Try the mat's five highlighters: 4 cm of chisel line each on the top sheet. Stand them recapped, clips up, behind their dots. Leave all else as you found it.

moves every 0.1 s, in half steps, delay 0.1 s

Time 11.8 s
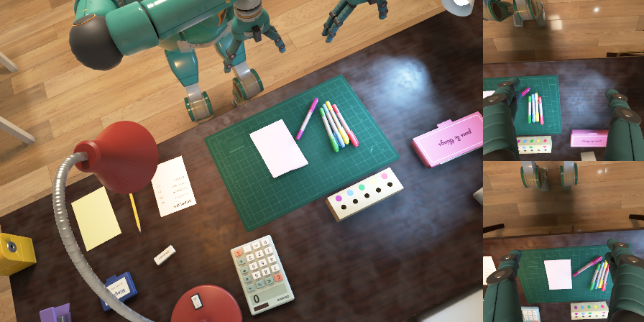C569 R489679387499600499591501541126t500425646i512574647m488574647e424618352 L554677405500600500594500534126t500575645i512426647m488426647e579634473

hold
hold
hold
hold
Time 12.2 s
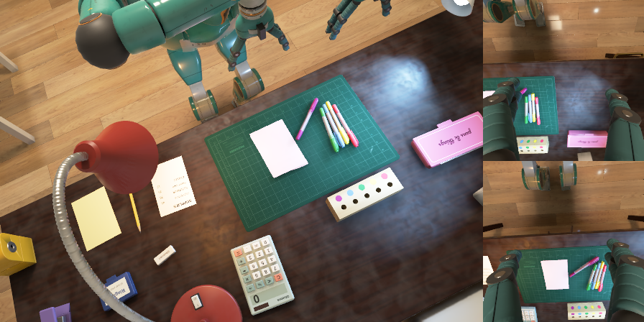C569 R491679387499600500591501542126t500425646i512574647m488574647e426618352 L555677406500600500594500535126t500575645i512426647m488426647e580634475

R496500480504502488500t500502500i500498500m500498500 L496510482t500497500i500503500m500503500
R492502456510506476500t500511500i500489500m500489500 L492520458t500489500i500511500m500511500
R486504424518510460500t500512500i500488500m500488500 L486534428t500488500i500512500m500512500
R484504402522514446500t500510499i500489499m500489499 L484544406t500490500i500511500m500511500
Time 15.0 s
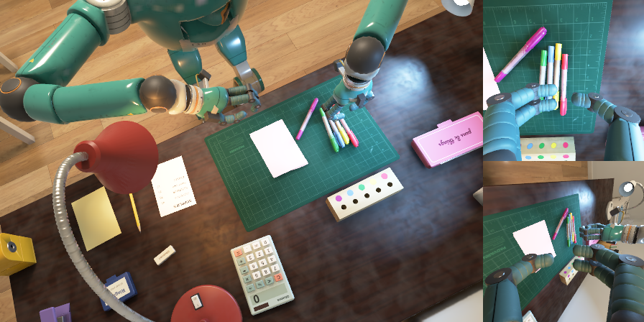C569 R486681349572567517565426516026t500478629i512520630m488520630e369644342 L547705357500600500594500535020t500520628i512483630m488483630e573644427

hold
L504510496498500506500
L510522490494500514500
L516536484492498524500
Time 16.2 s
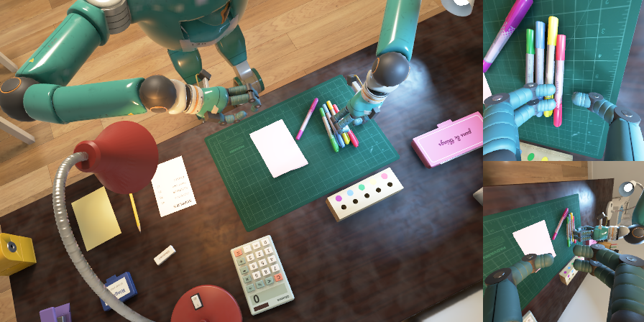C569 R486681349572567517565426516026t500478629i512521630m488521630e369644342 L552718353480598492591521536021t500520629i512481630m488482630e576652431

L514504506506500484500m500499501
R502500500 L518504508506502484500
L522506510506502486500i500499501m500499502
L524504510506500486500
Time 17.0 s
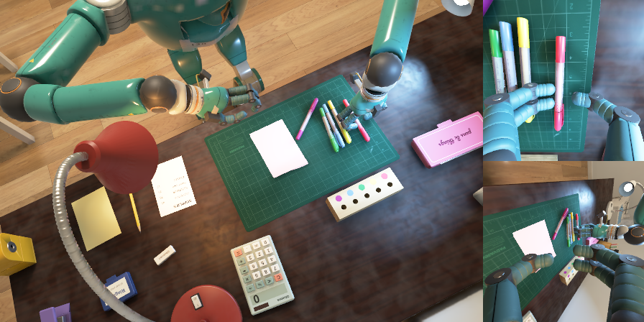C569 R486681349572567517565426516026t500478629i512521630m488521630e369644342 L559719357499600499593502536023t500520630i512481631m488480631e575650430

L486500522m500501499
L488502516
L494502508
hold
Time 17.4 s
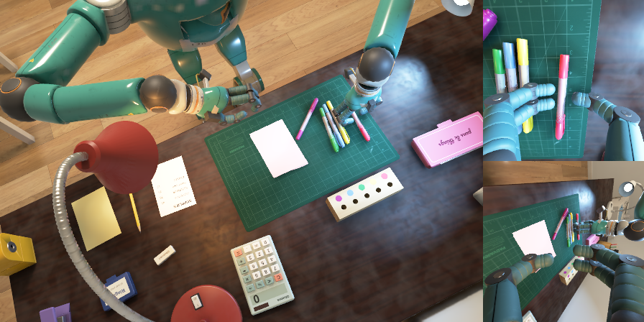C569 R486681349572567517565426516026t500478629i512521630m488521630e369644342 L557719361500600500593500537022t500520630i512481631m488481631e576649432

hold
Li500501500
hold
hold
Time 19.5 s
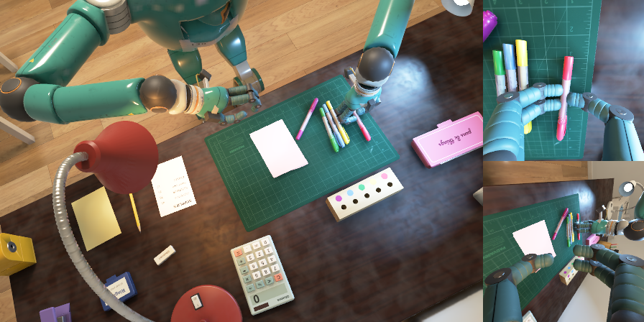C569 R486681349572567517565426516026t500478629i512521630m488521630e369644342 L557719362500600500593500537004t500512628i512492630m488490630e576649432

hold
L500498500
L500494500
L500484500
L498474500
L494468498500490498500e494478496
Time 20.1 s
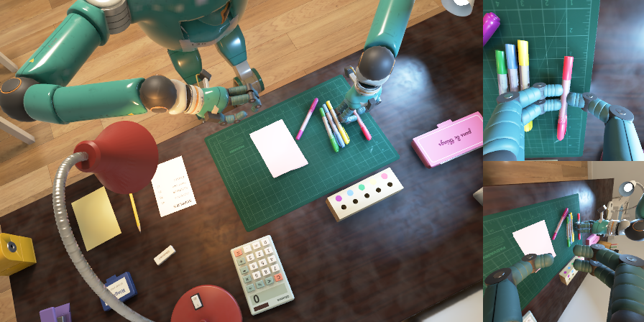C569 R486681349572567517565426516026t500478629i512521630m488521630e369644342 L557718362500600500593500537004t500512628i512492630m488491630e576649433

L484464494502474494500
L472468486506456490500
L462480480510438488500
L454490476514424486500
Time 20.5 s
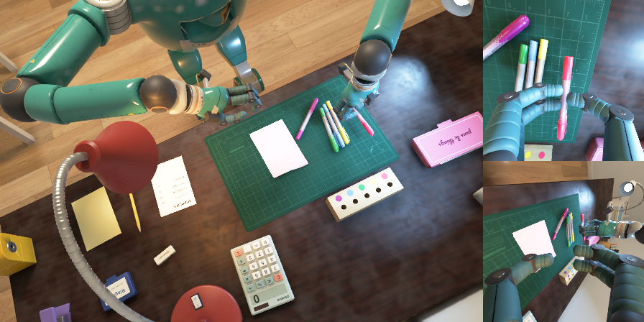C569 R486681349572567517565426516026t500478629i512521630m488521630e369645342 L553710360504600502584495553004t500512628i512492630m488491630e574645429

L452490474516420486500
L452492474516420488500e448492434
L454492474516418492500
L454492476518418494500
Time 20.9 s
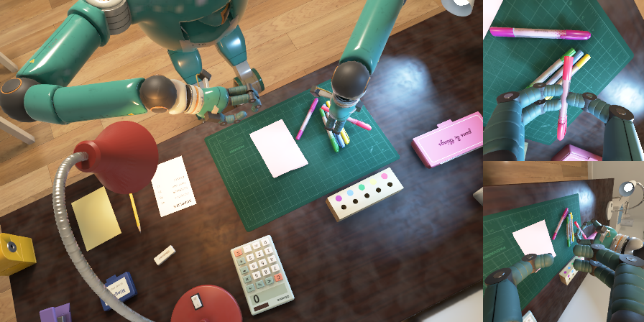C569 R486681349572567517565426516026t500478629i512521630m488521630e369644342 L543708355507598518540481590004t500512628i512492630m488491630e564644414

L454494476520420498500
L456496476520420502500
L456498476518420504500e464512470
L456498478518418506500
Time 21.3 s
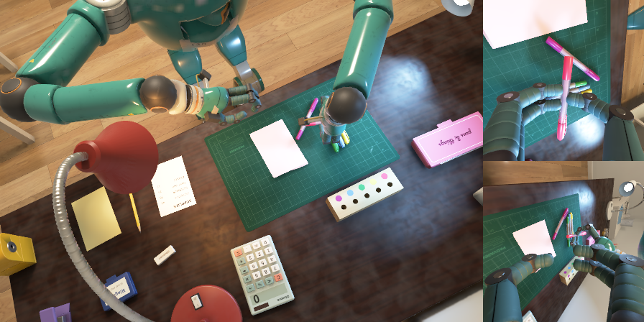C569 R486681349572567517565426516026t500478629i512521630m488521630e369644342 L533706350493594533482466592004t500512628i512492630m488491630e554647403

L456496478516420508500
R502502500 L458500478514420512500
R504506502 L458500480512418514500
R514524506 L458500480510418516500e536506526
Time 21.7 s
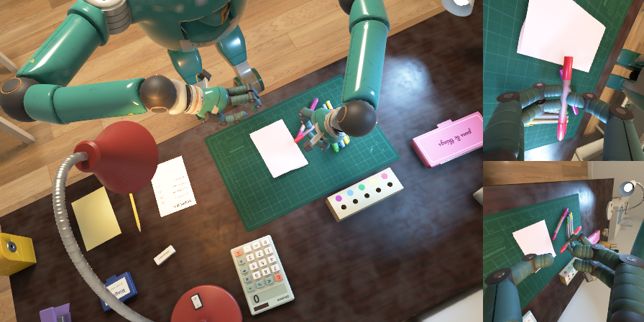C569 R486681349572567517565426516026t500478629i512521630m488521630e369644342 L524706346470589534441455567004t500512628i512492630m488491630e550650400

R530548510 L456500482508420518500
R542568512 L456502482504420520500
R552578514 L456502484502422520500
R546568514 L464500488500434518500e546498550
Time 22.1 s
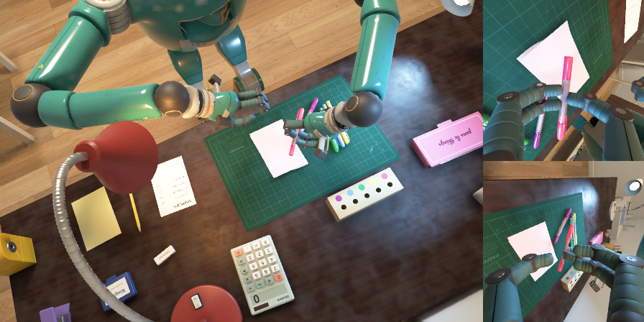C569 R492690351572567517565426516026t500478629i512521630m488521630e375648339 L512706340441581509420441512004t500512628i512492630m488491630e560652408

R532542510 L474500492498452512500e530494534
R516520504 L484500496498474508500e516494520
L492500498498490504500e506496508
Le502502502
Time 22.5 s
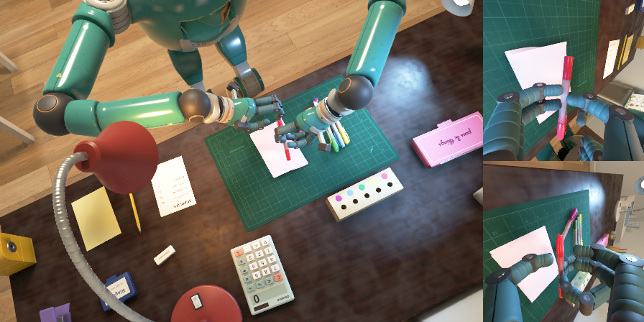C569 R500701353572567517565426516026t500478629i512521630m488521630e383653337 L506706337435574486427433484004t500512628i512492630m488491630e567651416

L500500500500500500500
hold
hold
hold
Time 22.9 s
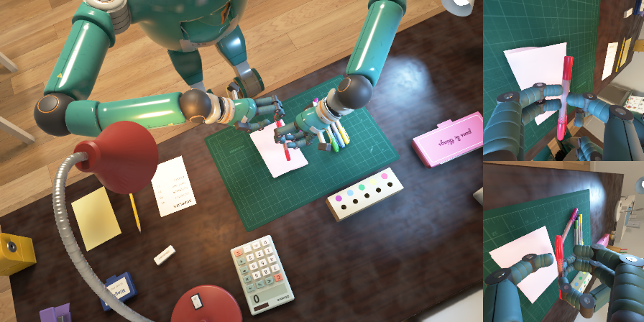C569 R500701353572567517565426516026t500478629i512521630m488521630e383654337 L506706337435574485428433483004t500512628i512492630m488491630e567651416

R504506500500502500500
R508512502
R514520506498502500500
R520524506498504500500
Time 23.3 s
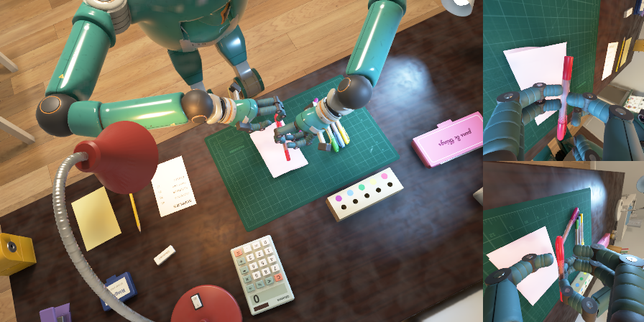C569 R501703353572567516565426515026t500478629i512521630m488521630e384654337 L506706337435574485428433483004t500512628i512492630m488491630e567651416

R518522506498504500500 Lt500485491m500514491
R512516502
R506508502
hold
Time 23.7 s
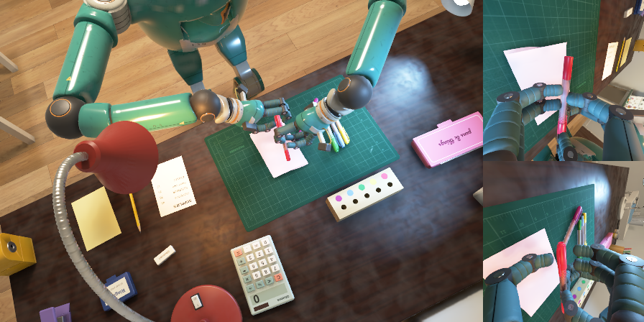C569 R504707354573567514566426515026t500478629i512521630m488521630e388656336 L506706337435574485428433483004t500512628i512492630m488491630e567651416

hold
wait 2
Rt500505500i500495500m500495500
hold
Rt500505500
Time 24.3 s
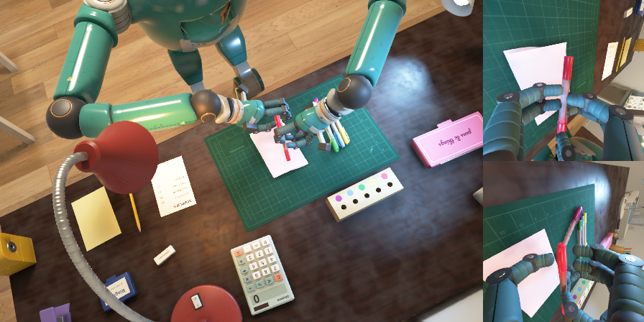C569 R504707354573567514566426515022t500480629i512519630m488519630e388656336 L506706337435574485428433483004t500512628i512492630m488491630e567651416

R500500500500502500500t500503500i500495500m500495500
Rt500502500i500495500m500495500
Rt500503500
Rt500503500i500495500m500495500
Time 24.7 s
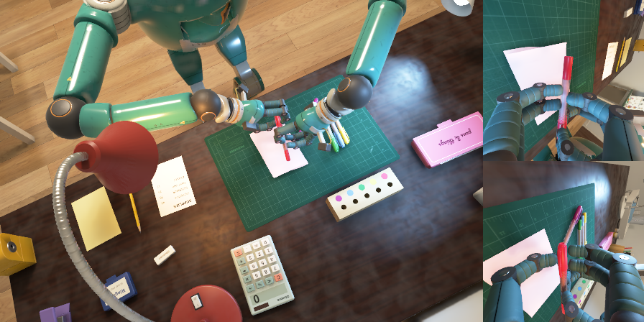C569 R504707354573567513566426514012t500484629i512513630m488513630e388656336 L506706337435574485428433483004t500512629i512492630m488491630e567651416

Rt500499500i500495500m500495500
Rt500502498i500498499m500498499
Rt500509494i500494496m500494496
Rt500516490i500490493m500490493
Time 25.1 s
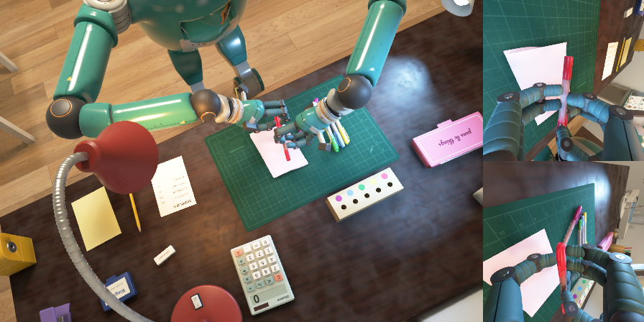C569 R504707354573567513566426514009t500484629i512510630m488510630e388656336 L506706337435574485428433483004t500512629i512492630m488491630e567651416

Rt500517489i500488492m500488492 L500500498
Rt500517490i500487492m500487492 L502500492
Ri500486492m500486492 L504500486
L506500474
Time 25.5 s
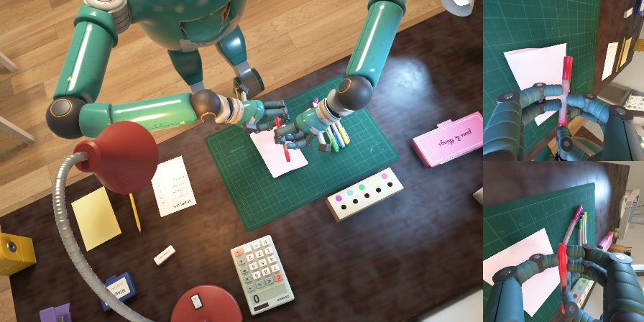C569 R504707354573567513566426514006t500487628i512510630m488510630e388656336 L506706337435574485428433483004t500512629i512492630m488491630e567651416

L508498464
R498502500 L506500462498500500500
R496502498 L504500460494500498500
R492506498500498500500e490496500 L496500464482504498500
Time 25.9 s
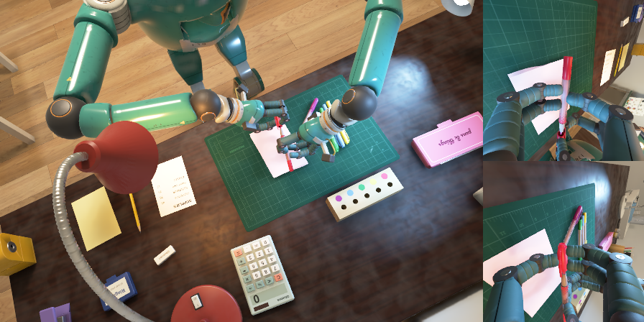C569 R504707354573567513566426514006t500488628i512510630m488510630e388656336 L507706329435574484428433484004t500512629i512492630m488491630e563653411

R488510496e488498502 L486498472470508498500e502504502
R486512494502496500500e486506502 L480498482460510498500
R484514494e484506502 L476496486454510496500
R484518494502498500500 L472502492452512496500
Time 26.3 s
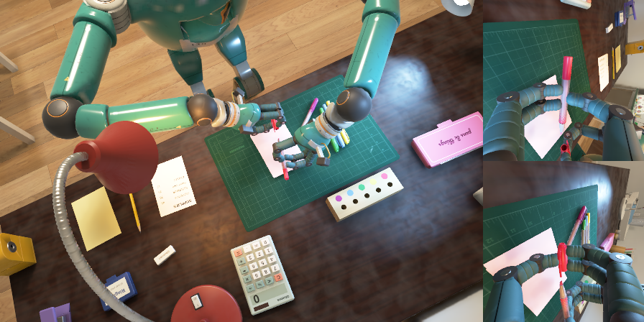C569 R501709353573567516565426515006t500488628i512510630m488510630e386656336 L504705323435570471426433505004t500512629i512492630m488491630e563655411

R488514496 L472500492450512498500
R492512496500498500500 L474502496454512498500
R496512498 L480504498460510498500
L486506498472508500500
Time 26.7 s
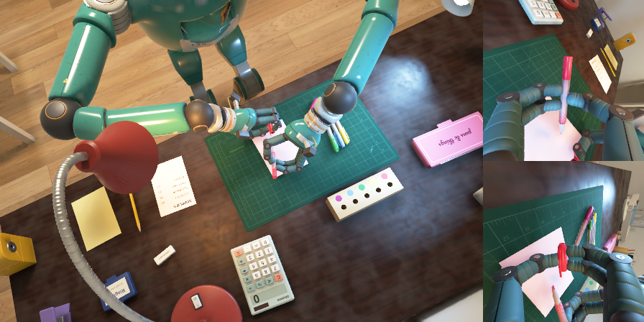C569 R499713352572567517565426516006t500488628i512510630m488510630e384658337 L498705321433558454426442534004t500512629i512492630m488491630e567660415

R500504500t500515491 L492510500484504500500
L494508500
L498508500
Li500514491
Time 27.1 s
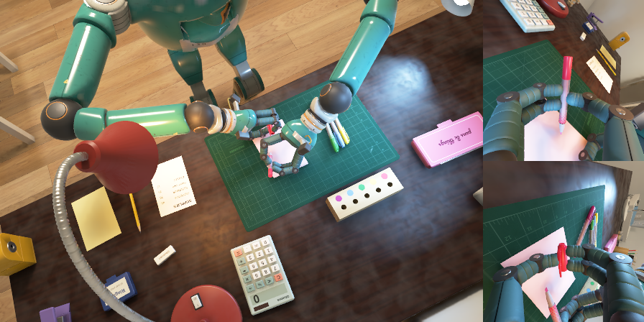C569 R499713352572567517565426516006t500487628i512510630m488510630e384659337 L497707321432553449427447542004t500512629i512492630m488491630e568664417

hold
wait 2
R500504500
R500508500
R500510500
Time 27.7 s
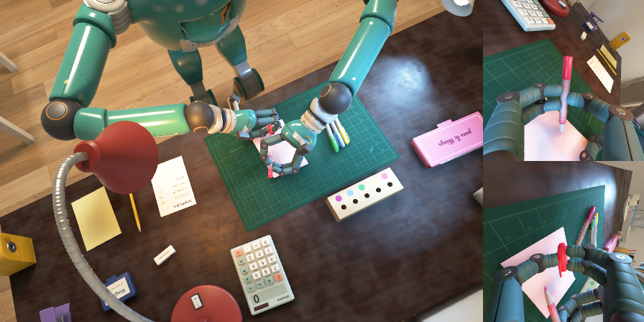C569 R499714352572567517565426516006t500487628i512510630m488510630e384659337 L497707321432554449427447542004t500512629i512492630m488491630e568665417

R500508500t500516489
R500500500
hold
hold
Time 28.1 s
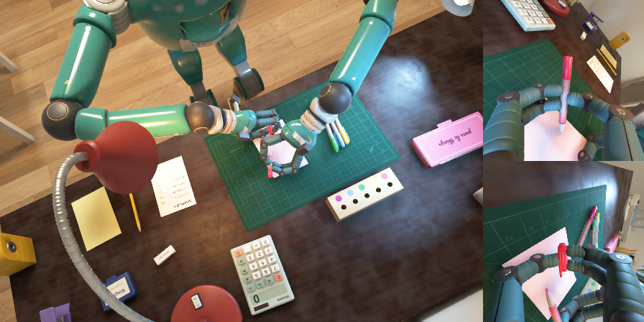C569 R499714352572567517565426516006t500488628i512510630m488510630e384659337 L497707321432554450427447542004t500512629i512492630m488491630e568665417

hold
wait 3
L500502500
L500504500
L500506500
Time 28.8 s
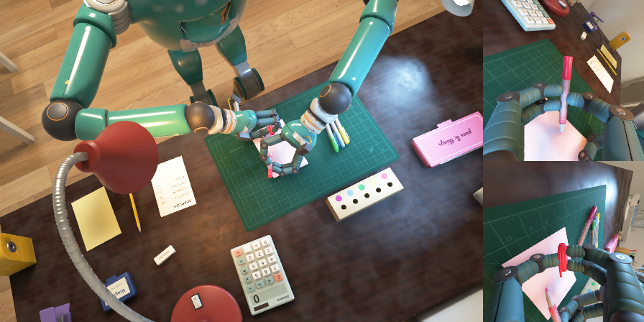C569 R499714352572567517565426516006t500488628i512510630m488510630e384659337 L497707321432554450427447542004t500512629i512492630m488491630e568665417

L500506500
L500498500
hold
hold
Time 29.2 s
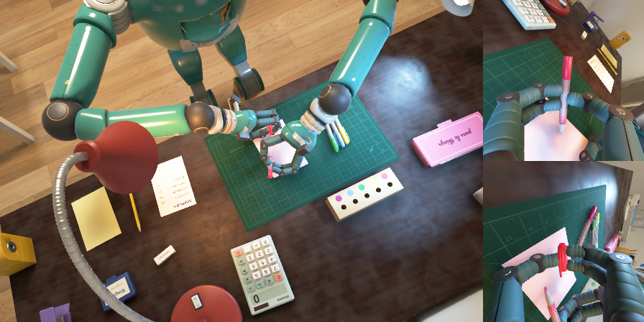C569 R499714352572567517565426516006t500488628i512510630m488510630e384659337 L497708321432554450427447542004t500512629i512492630m488491629e568665417

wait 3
L500502500
R500502500
R500504500 L500504498
R500504500 L502504494
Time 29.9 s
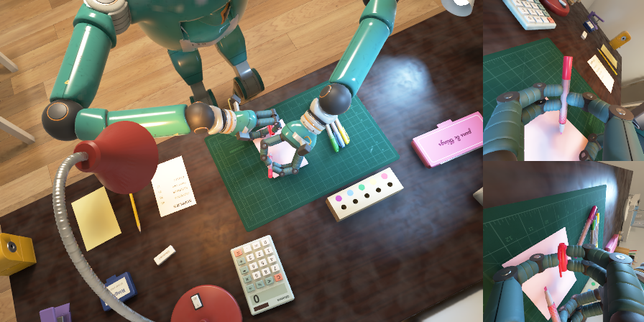C569 R499714352572567517565426516006t500488628i512510630m488510630e384659337 L497708321432554449426447542004t500512629i512492630m488491629e568665417

L506504490
L508502484
L508502480
R500504500 L508502480
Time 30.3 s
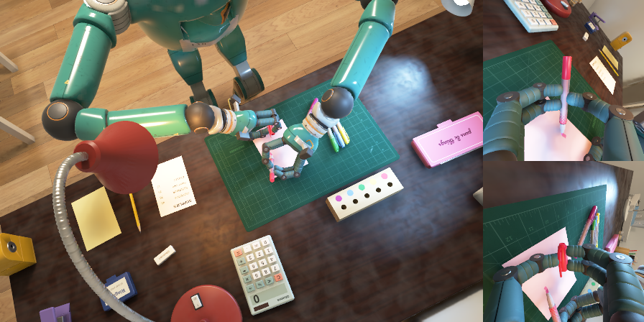C569 R499714352572567517565426516006t500488628i512510630m488510630e384659337 L498708318432554450427447542004t500512629i512491630m488491629e567666416

L510502480
L512502480
L510502480
L508502480i500515490m500513493
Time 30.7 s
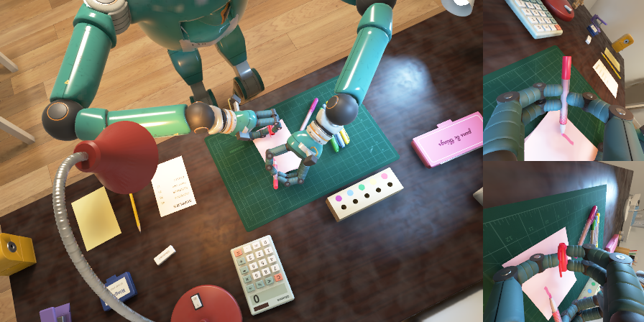C569 R499714352572567517565426516006t500488628i512510630m488510630e384659337 L500709314432554450427446542004t500512629i512491630m488491629e565668414

L508500482
L506500484
L504496490500500500500
R500502500 L504492496504498500500
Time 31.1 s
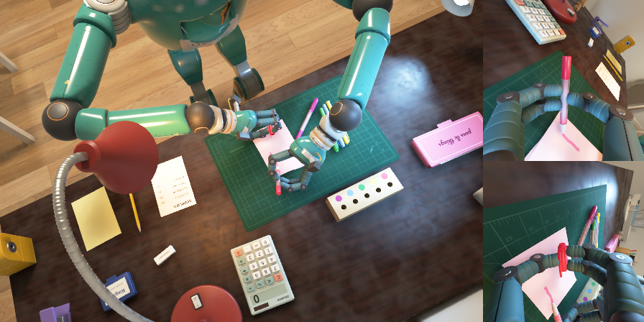C569 R499714352572567517565426516006t500488628i512510630m488510630e384659337 L502709311432554450427446542004t500512629i512491630m488491630e562669411

R502494500 L506488506514496500500
R504486502 L508488516524494502500
R512476504500502498500 L512488524536490502500
R518474508498504498500 L514494532546488502500e496454492
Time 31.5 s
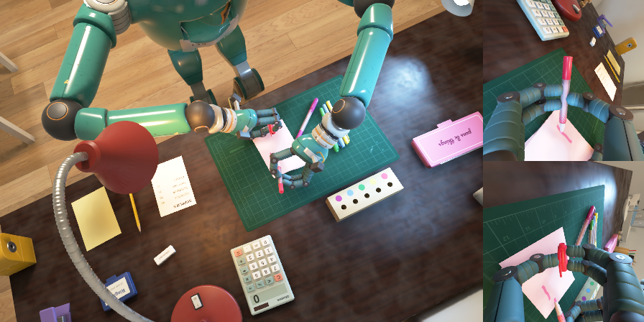C569 R499712352572567517565426515006t500488628i512510630m488510630e384659337 L503707313433559455426440531004t500512629i512492630m488491630e562666411

R518476508498504500500 L514494536548488502500
R518482506498504500500 L514496538548488504500
R514488504 L514498540546488504500
R508494502 L514500540542490502500
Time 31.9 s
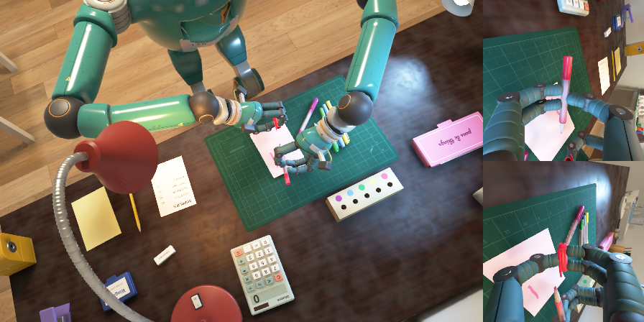C569 R504708354573567513565426515006t500488628i512510630m488510630e387656336 L506706321435571472426432501004t500512629i512492630m488491630e562658410

L508498536532492502500
L502500532520496500500
L500500522510500500500
L498500512
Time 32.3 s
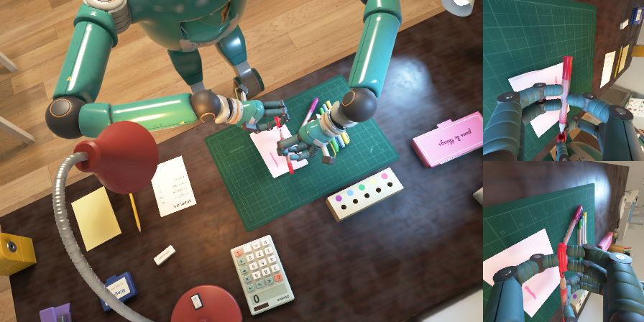C569 R504707354573567513565426515006t500488628i512510630m488510630e388656336 L508706329435574484427433483004t500512629i512492630m488491630e562655410

L498500506
hold
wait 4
L500500502
L500500508500502500500
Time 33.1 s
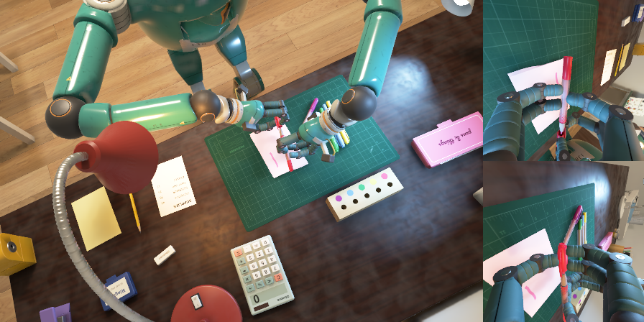C569 R504707354573567513565426515006t500488628i512510630m488510630e388656336 L507706330435574485428433483004t500512629i512492630m488491630e563654411

L498500512
L498500514
L498500512
L498502508e504492506
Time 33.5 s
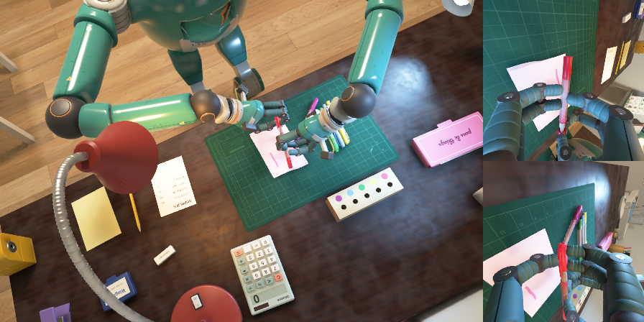C569 R504707354573567513565426515006t500488628i512510630m488510630e388656336 L507706333435574485427433484004t500512629i512492630m488491630e564654413

hold
hold
hold
L498500510
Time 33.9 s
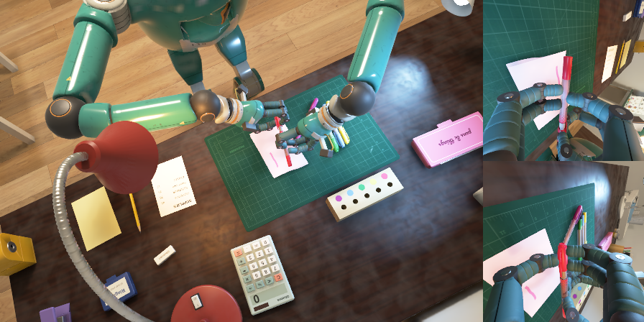C569 R504707354573567513565426515006t500488628i512510630m488510630e388656336 L507706333435574485427433484004t500512629i512492630m488491630e565653413

L496500520
L496500524
L494500524
L494500524
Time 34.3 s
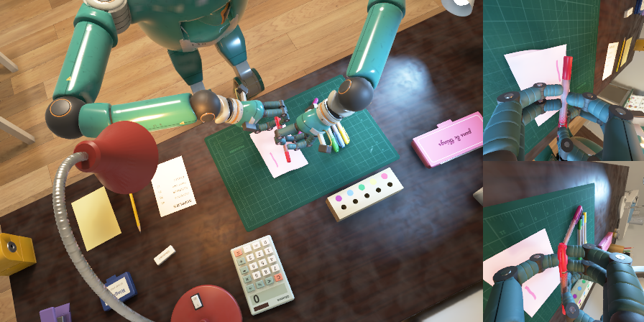C569 R504707354573567513565426515006t500488628i512510630m488510630e388656336 L506706337435574485427433484004t500512629i512492630m488491630e567653416

L492502526
L494502522
hold
L496504504t500484489i500513492
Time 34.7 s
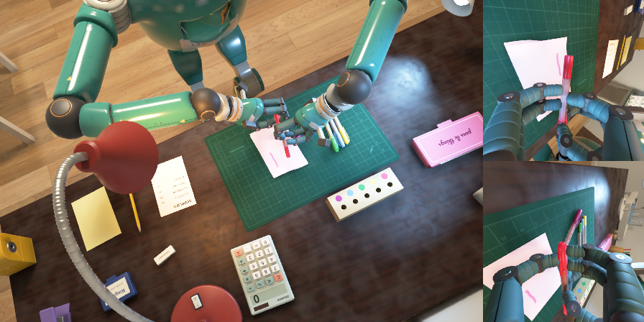C569 R504707356573567514565426515006t500488628i512510630m488510630e388656336 L506705340435574484428433484004t500512629i512492630m488491630e569652419

L498504494
L500502486
L500500484
L500500490
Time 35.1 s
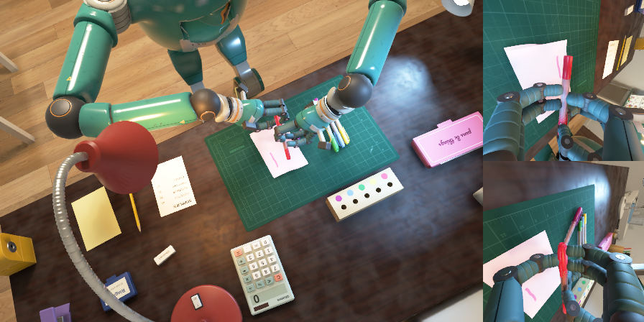C569 R504707354573567513565426515006t500488628i512510630m488510630e388656336 L506706338435574485427433484004t500512629i512492630m488491630e567653416

hold
hold
Rt500514492i500487493m500488493 Lt500491495i500507496m500507496
Rt500512494i500489495m500489495 Lt500501500i500501500m500501500
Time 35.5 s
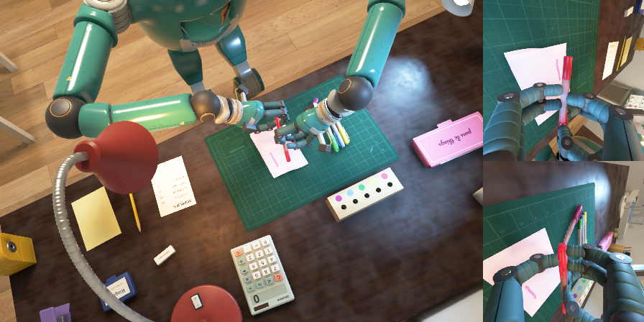C569 R504707354573567513565426515006t500488628i512510630m488510630e388656336 L506706337435574486427433484004t500512629i512492630m488491630e567653416

Rt500510494i500490495m500490495 Lt500502500i500499500m500499500
Rt500510494i500491495m500491496 Lt500502500i500497500m500498500
Rt500509495i500491495m500492496 L500500498t500503499i500496499m500496499
Lt500507500i500491500m500491500
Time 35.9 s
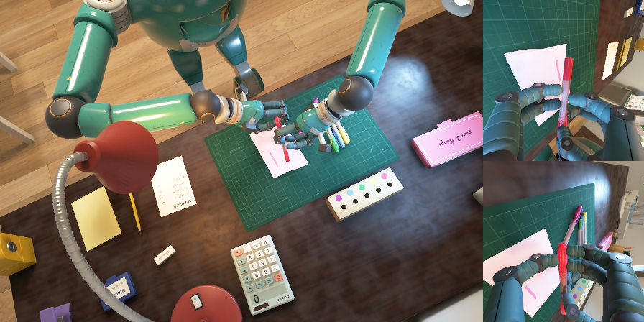C569 R504707354573567513565426515006t500487629i512511631m488510631e388656336 L506706336435574485427433484008t500515629i512490630m488489631e567653416

Rt500508495i500492496m500493496 Lt500506500
Lt500503500
Lm500498500
Ri500493496
Rt500508496 Li500499500
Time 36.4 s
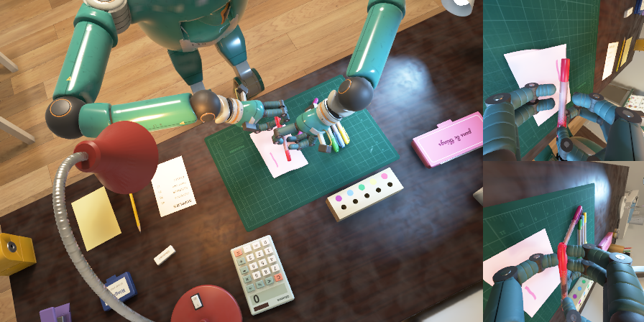C569 R504707354573567513565426515007t500487629i512510631m488510631e388656336 L506706336435574485427433484022t500521629i512482631m488481631e566653415

hold
Rm500493497 L502498500
L504496500
L514486502
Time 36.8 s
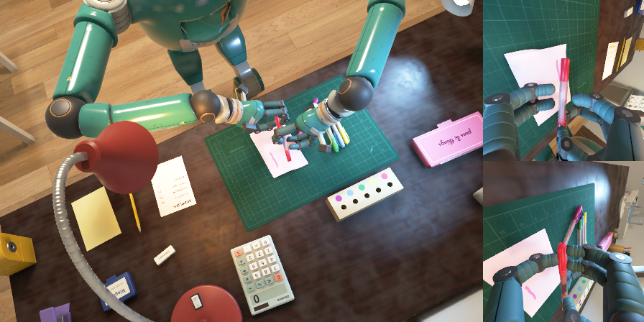C569 R504707354573567513565426515007t500487629i512510631m488510631e388656336 L506706336435574486427433484022t500520629i512481631m488481631e567653415

L528470506
L546460518500500494500e516470526
L564460532504500482500e518458534
R500498498502502500500 L572472542506510474500e512456532
